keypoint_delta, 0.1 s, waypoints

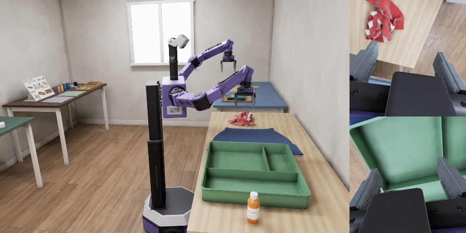R 415 480 1702, 0 100 0, 97 0 -26, 94. L 430 354 2360, 1 100 -2, -100 2 8, 94. Base. Camera 831, -1 30 95, 100 4 0

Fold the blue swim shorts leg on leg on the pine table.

R505501507500499492503499508 L505506496496499513494503492 B500500500
